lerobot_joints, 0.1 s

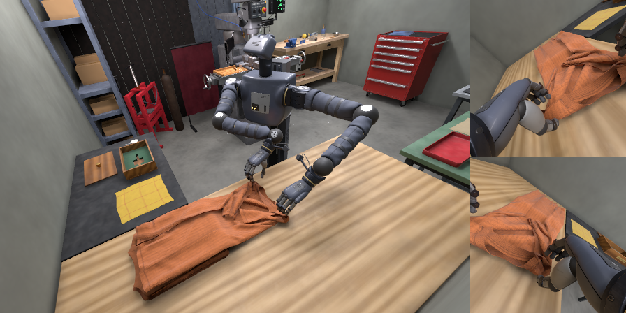R joints 77 -19 -97 81 34 -107 122, 475 183 869, 23 3 -97, 89 -41 20, 47, tips 15 16 124, 21 78 125, 4 78 125, -12 78 122, -28 81 110. L joints 94 76 -113 94 116 -26 -24, 563 375 869, 13 -20 -97, -89 41 -20, 47, tips 15 -16 125, 21 -78 126, 4 -77 125, -12 -78 122, -28 -80 109. Torso joints 636. Base. Camera 1129 600 1576, -62 -52 -59, -58 81 -10
{"right_j1.pos": 76.9, "right_j2.pos": -18.6, "right_j3.pos": -96.8, "right_j4.pos": 80.6, "right_j5.pos": 33.9, "right_j6.pos": -107.5, "right_j7.pos": 121.8, "right_grip.pos": 49, "right_thumb_x.pos": 15.2, "right_thumb_y.pos": 15.7, "right_thumb_z.pos": 124.5, "right_index_x.pos": 21.1, "right_index_y.pos": 77.6, "right_index_z.pos": 125.4, "right_middle_x.pos": 3.8, "right_middle_y.pos": 77.6, "right_middle_z.pos": 125.3, "right_ring_x.pos": -12.5, "right_ring_y.pos": 78.4, "right_ring_z.pos": 121.6, "right_little_x.pos": -27.7, "right_little_y.pos": 80.6, "right_little_z.pos": 109.5, "left_j1.pos": 93.9, "left_j2.pos": 76.3, "left_j3.pos": -112.5, "left_j4.pos": 94.4, "left_j5.pos": 115.6, "left_j6.pos": -25.5, "left_j7.pos": -24.1, "left_grip.pos": 49, "left_thumb_x.pos": 15.3, "left_thumb_y.pos": -15.9, "left_thumb_z.pos": 124.5, "left_index_x.pos": 21.3, "left_index_y.pos": -78.1, "left_index_z.pos": 125.8, "left_middle_x.pos": 4.0, "left_middle_y.pos": -77.4, "left_middle_z.pos": 125.0, "left_ring_x.pos": -12.2, "left_ring_y.pos": -77.9, "left_ring_z.pos": 121.6, "left_little_x.pos": -27.5, "left_little_y.pos": -80.2, "left_little_z.pos": 109.3, "t1.pos": 636.3, "forward.pos": 0.0, "left.pos": 0.0, "turn_left.pos": 0.0}

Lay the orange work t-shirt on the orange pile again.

{"right_j1.pos": 74.7, "right_j2.pos": -18.4, "right_j3.pos": -97.0, "right_j4.pos": 80.0, "right_j5.pos": 31.6, "right_j6.pos": -107.2, "right_j7.pos": 121.4, "right_grip.pos": 49, "right_thumb_x.pos": 15.3, "right_thumb_y.pos": 15.8, "right_thumb_z.pos": 124.2, "right_index_x.pos": 21.0, "right_index_y.pos": 77.2, "right_index_z.pos": 125.4, "right_middle_x.pos": 3.9, "right_middle_y.pos": 77.3, "right_middle_z.pos": 125.2, "right_ring_x.pos": -12.6, "right_ring_y.pos": 78.6, "right_ring_z.pos": 121.5, "right_little_x.pos": -27.7, "right_little_y.pos": 80.7, "right_little_z.pos": 109.5, "left_j1.pos": 92.5, "left_j2.pos": 75.9, "left_j3.pos": -112.8, "left_j4.pos": 94.2, "left_j5.pos": 116.3, "left_j6.pos": -23.9, "left_j7.pos": -25.1, "left_grip.pos": 49, "left_thumb_x.pos": 15.4, "left_thumb_y.pos": -16.0, "left_thumb_z.pos": 124.5, "left_index_x.pos": 21.2, "left_index_y.pos": -78.1, "left_index_z.pos": 125.8, "left_middle_x.pos": 4.0, "left_middle_y.pos": -77.5, "left_middle_z.pos": 125.0, "left_ring_x.pos": -12.1, "left_ring_y.pos": -77.9, "left_ring_z.pos": 121.5, "left_little_x.pos": -27.4, "left_little_y.pos": -80.2, "left_little_z.pos": 109.3, "t1.pos": 636.1, "forward.pos": 0.0, "left.pos": 0.0, "turn_left.pos": 0.0}
